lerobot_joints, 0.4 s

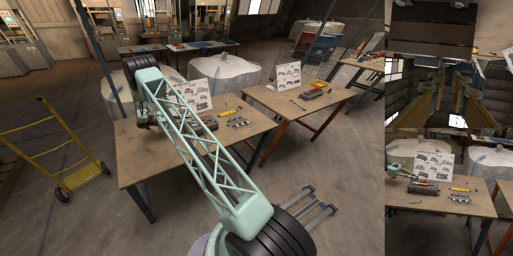R joints -11 67 87 -67 91 -23, 821 -164 120, -17 -97 -16, 98 -18 2, 16. Torso joints 189. Base. Camera 57 174 775, 67 -32 -67, -43 -90 0
{"j1.pos": -11.0, "j2.pos": 67.3, "j3.pos": 86.6, "j4.pos": -67.3, "j5.pos": 90.8, "j6.pos": -22.9, "grip.pos": 9, "t1.pos": 188.5, "forward.pos": 0.0, "left.pos": 0.0, "turn_left.pos": 0.0}

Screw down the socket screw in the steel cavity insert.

{"j1.pos": -7.6, "j2.pos": 61.7, "j3.pos": 80.2, "j4.pos": -50.2, "j5.pos": 85.5, "j6.pos": -32.0, "grip.pos": 10, "t1.pos": 188.8, "forward.pos": 0.0, "left.pos": 0.0, "turn_left.pos": 0.0}
